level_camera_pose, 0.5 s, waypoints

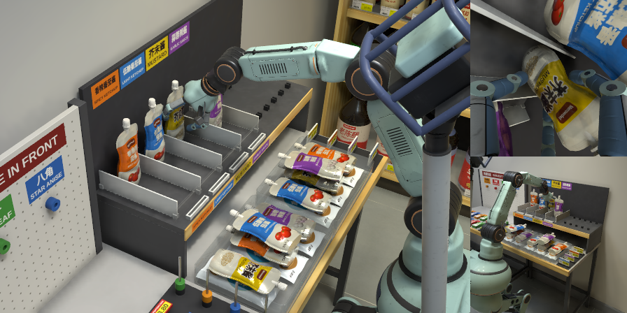R -109 951 1458, -54 79 29, -70 -61 37, 69, tips 0 -42 146, 37 20 146, -38 20 146. Base. Camera 1214, 3 60 80, 100 -4 0
R473738615446579529430439537069t500500500i500500500m500500500 B500500500

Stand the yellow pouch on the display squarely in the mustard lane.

R473737615446579529430439537054t500506501i494498500m506498500
